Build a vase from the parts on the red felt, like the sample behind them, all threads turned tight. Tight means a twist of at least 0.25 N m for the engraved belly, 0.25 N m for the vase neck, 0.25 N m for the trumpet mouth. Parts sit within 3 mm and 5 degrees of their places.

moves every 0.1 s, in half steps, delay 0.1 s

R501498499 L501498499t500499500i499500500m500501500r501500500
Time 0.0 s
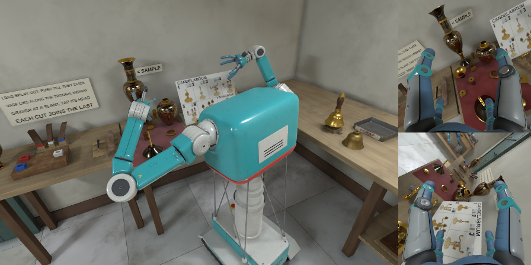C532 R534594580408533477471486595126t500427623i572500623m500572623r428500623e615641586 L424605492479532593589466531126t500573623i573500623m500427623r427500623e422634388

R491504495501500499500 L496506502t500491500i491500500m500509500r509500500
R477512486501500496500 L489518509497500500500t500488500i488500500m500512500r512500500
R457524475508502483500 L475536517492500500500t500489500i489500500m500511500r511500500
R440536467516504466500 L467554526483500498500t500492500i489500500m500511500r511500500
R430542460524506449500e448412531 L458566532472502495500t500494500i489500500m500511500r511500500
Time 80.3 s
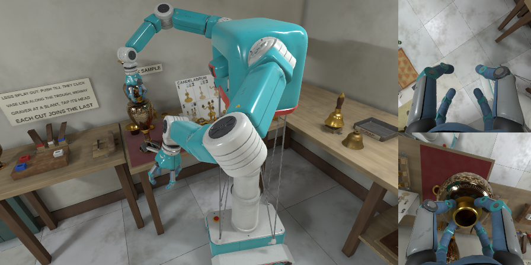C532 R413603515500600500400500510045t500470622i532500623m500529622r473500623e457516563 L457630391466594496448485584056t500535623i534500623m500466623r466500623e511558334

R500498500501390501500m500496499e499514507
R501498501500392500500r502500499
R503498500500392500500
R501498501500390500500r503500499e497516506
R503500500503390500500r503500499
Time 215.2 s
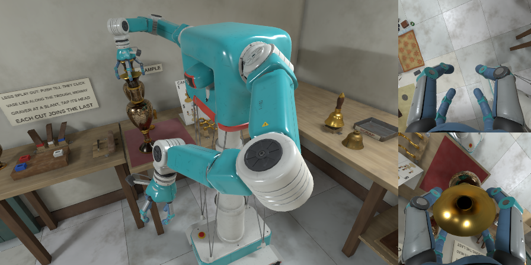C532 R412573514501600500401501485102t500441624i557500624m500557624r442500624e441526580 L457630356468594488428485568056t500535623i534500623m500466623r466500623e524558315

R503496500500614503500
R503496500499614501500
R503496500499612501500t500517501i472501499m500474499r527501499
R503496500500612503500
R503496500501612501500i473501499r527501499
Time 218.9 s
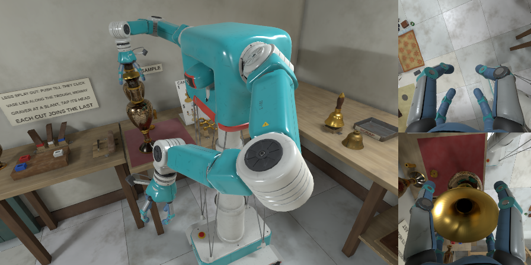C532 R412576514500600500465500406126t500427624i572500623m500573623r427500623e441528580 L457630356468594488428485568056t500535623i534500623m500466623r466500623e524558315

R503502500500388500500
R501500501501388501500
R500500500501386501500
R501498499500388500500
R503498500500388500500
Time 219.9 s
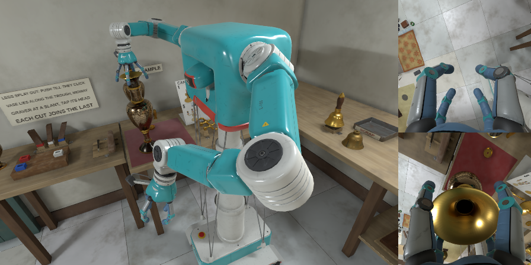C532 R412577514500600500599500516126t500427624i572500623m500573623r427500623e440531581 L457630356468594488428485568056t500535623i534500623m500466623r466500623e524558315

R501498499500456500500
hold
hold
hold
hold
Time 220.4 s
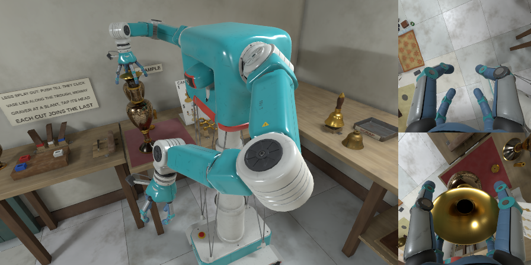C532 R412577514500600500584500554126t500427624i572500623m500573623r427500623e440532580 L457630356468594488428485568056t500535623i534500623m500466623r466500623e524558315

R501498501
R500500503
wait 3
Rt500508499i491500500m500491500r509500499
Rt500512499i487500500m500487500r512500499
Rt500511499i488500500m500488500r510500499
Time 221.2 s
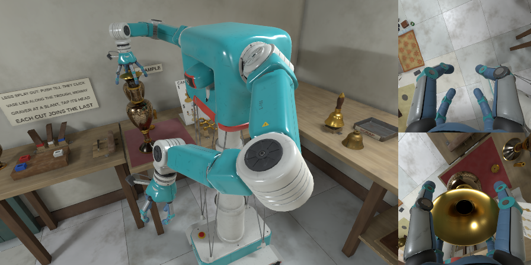C532 R412577514500600500584500553126t500429624i570500623m500571623r429500624e440532580 L457630356468594488428485568056t500535623i534500623m500466623r466500623e524558315

Rt500509500i489500500m500489500r511500500
Rt500507500i488500500m500488500r512500500
Rt500506500i488500500m500488500r512500500
Rt500505500i495500500m500495500r499500500
R503500500t500508501i482500499m500481499r519500499
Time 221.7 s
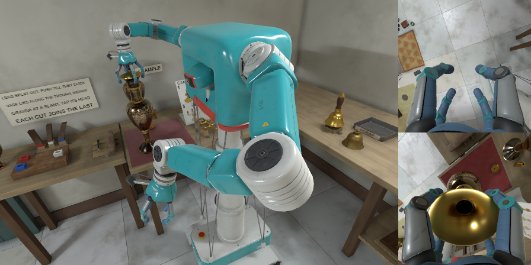C532 R412577514500600500585500553096t500444623i552500623m500553623r446500623e440532580 L457630356468594488428485568056t500535623i534500623m500466623r466500623e524558315

R503504500t500525500i461500492m500461492r540500492
R503506500t500538495i448500481m500447481r555500481
R501510501t500539494i451500483m500450483r550500484
Rt500537495i454499486m500454486r546499487
Ri456499488r544499488
R503508500t500535495i457499488m500456488r543499488
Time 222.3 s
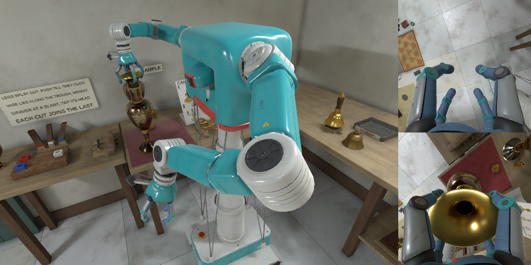C532 R412578514500600500585499553088t500445623i545500620m500546620r454500620e440532580 L457630356468594488428485568056t500535623i534500623m500466623r466500623e524558315

R503508500499514501500t500534496i459498490m500458490r542498490
R501508501499540501500t500532497i461498491m500460491r539498492
R503508500499564501500t500531498i463498492m500462492r538498493
R503508500499582501500t500530498i464497493m500463493r537497493
R501508501499590501500t500529498i465497493m500464493r536497493
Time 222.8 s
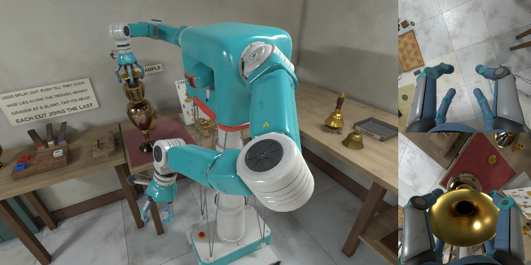C532 R412578514500600500598500522089t500444623i546500620m500546620r453500621e440532580 L457630356468594488428485568056t500535623i534500623m500466623r466500623e524558315

R503508500499594501500t500528499i465496494r536496494
R503506500499594501500i465496494m500464494r535496494
R501508501499594501500i465496494r535496494
R501508501500592503500i465495494r535495494
R501508501500594503500i464495493m500463493r536495494
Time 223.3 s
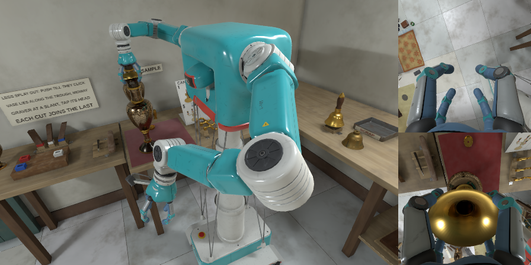C532 R412578514501600500580499440090t500444623i546500621m500547621r453500621e440531580 L457630356468594488428485568056t500535623i534500623m500466623r466500623e524558315

R501508501499592501500t500529498i463495492r537495493
R501506501500594500500i463495492m500462492r537495492
R501506501501594501500i463495492r538495492
R500508500500594503500t500529498i462494492r538494492
R501506501500586503500i462494492r538494493
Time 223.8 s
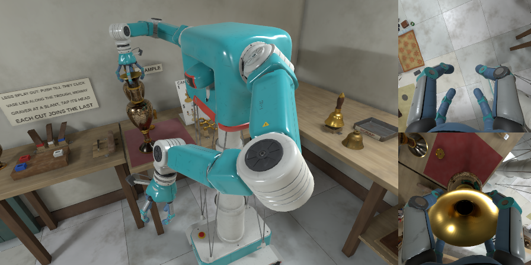C532 R412578514501600500508500400090t500444623i546500621m500547621r453500621e440530580 L457630356468594488428485568056t500535623i534500623m500466623r466500623e524558315

R501506501501570501500i462494492r538494493
R500506500500560500500i462494492m500463493r538494493
R501508501500558500500i462494492r538494492
R501506501501558501500i462494492r538494492
R500506500501558501500i462494492r538493492
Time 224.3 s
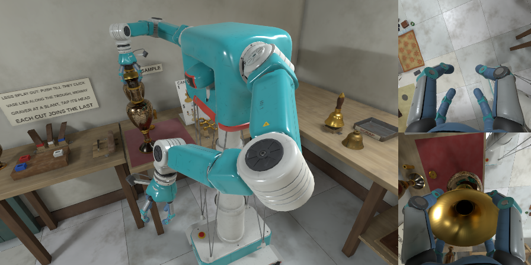C532 R412578514500600499449500414090t500444623i546500621m500547621r453500621e441530581 L457630356468594488428485568056t500535623i534500623m500466623r466500623e524558315

R501508501500558500500i462493492r538493492
R501506501500558500500i462493492m500464493r538493492
R501506501503558500500i463493492r538493492
R501506501501558501500t500528498i463493492m500464494r538493492
R501508501500556500500i463493492m500465494r537493492
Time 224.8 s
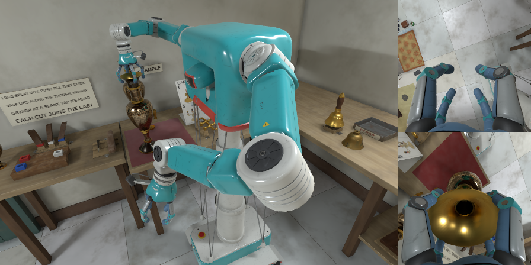C532 R412578514500600500413500451090t500444623i546500621m500547621r453500621e441529581 L457630356468594488428485568056t500535623i534500623m500466623r466500623e524558315

R501506501500558500500i463493492r537492492
R501506501500558500500i463492492r537492493
R501506501500558500500i463492492r537492493
R500498500500488500500i463492492m500466494r537492493
R500498500500466500500i463492492r537492493
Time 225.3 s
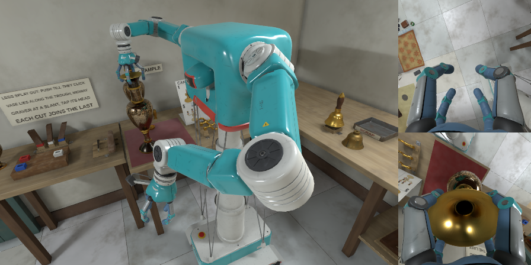C532 R412578514500600499400500495090t500444622i546500621m500547621r453500621e441529581 L457630356468594488428485568056t500535623i534500623m500466623r466500623e524558315

Ri463492492m500466495r537492493
R501498501i463492492r537492493
Ri463492492r537491493
R501500501500500500500i463491492r536491493
R501504501500504500500i463491492r537491493
R501506501500508500500i463491492r537491493
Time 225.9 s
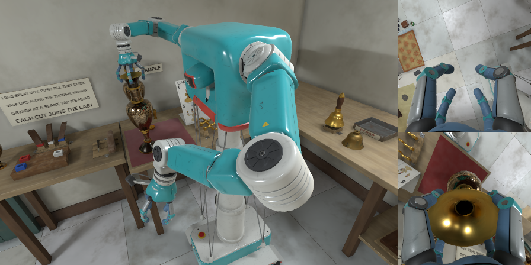C532 R412578514500600499402500481090t500445622i546500621m500548621r453500621e441529581 L457630356468594488428485568056t500535623i534500623m500466623r466500623e524558315

R501508501500514500500i463491492r537491493
R501508501500522500500i463491492r537491493
R501508501500524500500i463491492m500466495r537491493
R501508501500522500500t500527498i463491492r537491493
R501508501500516500500i463491492m500467495r536490493
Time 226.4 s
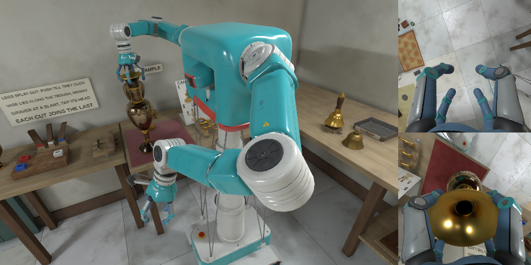C532 R412578514499600499400499494090t500445622i546500621m500548621r453500621e441529581 L457630356468594488428485568056t500535623i534500623m500466623r466500623e524558315

Ri463490492r536490493
Ri463490492r536490493
Ri463490492r536490493
R500506503t500518500i472494496m500477498r527494497
R500500503t500505501i492498501m500493501r508498501
R501494501t500499500i500500501m500500501r500500501
Rt500499500i501500500m500501500r499500500
R501492501t500499500i501500500m500501500r499500500
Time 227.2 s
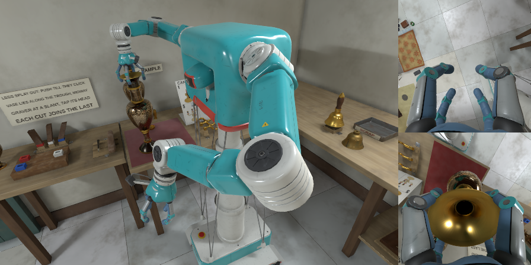C532 R412578514500600500400500498097t500441622i550500621m500551622r450500621e441529581 L457630356468594488428485568056t500535623i534500623m500466623r466500623e524558315

Rt500498500i502500500m500503500r498500500
Rt500490501i514500501m500513501r485500501
R500492500t500484500i525500500m500524500r474500500
R500492500t500489501i523500500m500520500r478500500
R501490501i510500500m500509500r491500500
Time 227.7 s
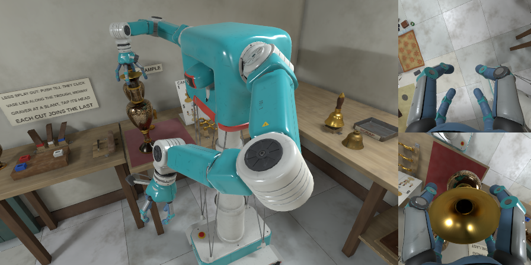C532 R412577514499600499400499499126t500428623i570500623m500570623r430500623e441529581 L457630356468594488428485568056t500535623i534500623m500466623r466500623e524558315

R503488500t500501501i499500501m500499501r501500501
R503482500m500497501
R503478500t500501500
R501468499
R501458493r501500500
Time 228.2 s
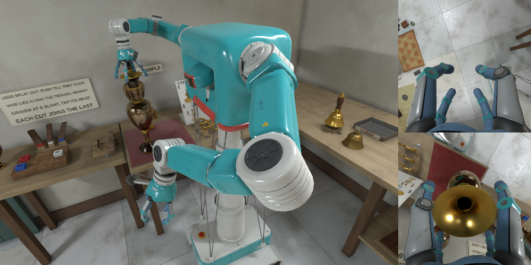C532 R412573514499600499400499499126t500427623i573500623m500573623r426500623e441528580 L457630356468594488428485568056t500535623i534500623m500466623r466500623e524558315

R502444477499500504500
R505434460497500511500
R506434445495500523500
R506440433492500528500
R507444426488500530500
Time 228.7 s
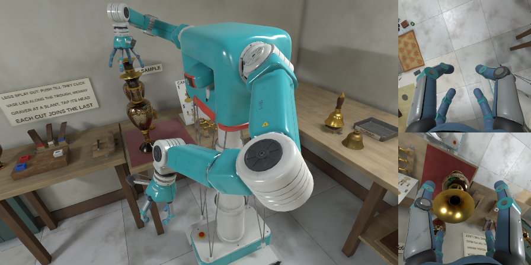C532 R412558504487599497401487499126t500427623i573500623m500573623r427500623e435526575 L457630356468594488428485568056t500535623i534500623m500466623r466500623e524558315

R508448422485498527500e464476448
R505450419486498517500e463468440
R507450415487498507500e460470432
R505452414487498499500e466466429
R504456412487498496500e470470427
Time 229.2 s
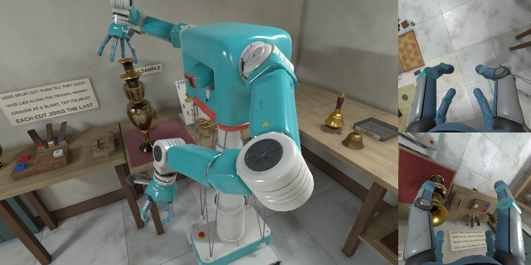C532 R414544482472595485404472501126t500427623i573500623m500573623r427500623e424520559 L457630356468594488428485568056t500535623i534500623m500466623r466500623e524558315

R505458411489498497500e470478421
R507464412491498497500e474480417
R505474422496498499500e480486425
R504486435
R503502459
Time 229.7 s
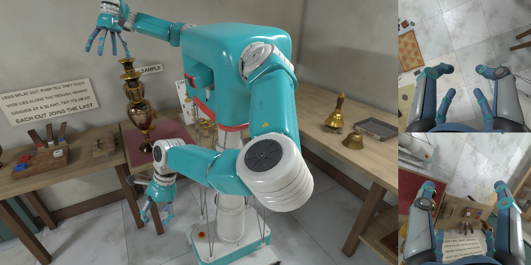C532 R414535459475594478403474501126t500427623i573500623m500573623r427500623e416513538 L457630356468594488428485568056t500535623i534500623m500466623r466500623e524558315

R502512480
R501512496
hold
hold
hold
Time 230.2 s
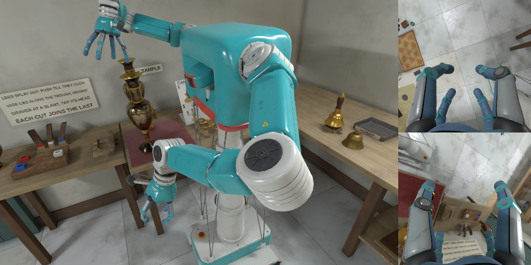C532 R414538454474594478403474501126t500427623i573500623m500573623r427500623e415514532 L457630356468594488428485568056t500535623i534500623m500466623r466500623e524558315

hold
hold
hold
hold
hold
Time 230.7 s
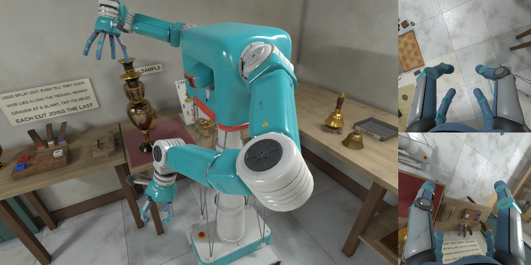C532 R414538454474594478403474501126t500427623i573500623m500573623r427500623e415514532 L457630356468594488428485568056t500535623i534500623m500466623r466500623e524558315

hold
hold
hold
hold
hold
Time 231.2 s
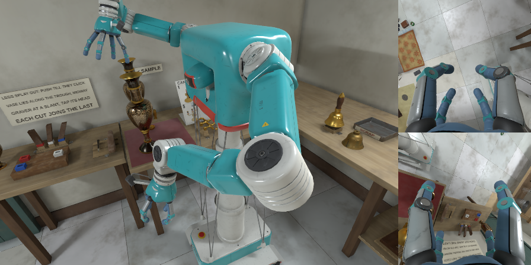C532 R414538454474594478403474501126t500427623i573500623m500573623r427500623e415514532 L457630356468594488428485568056t500535623i534500623m500466623r466500623e524558315

done
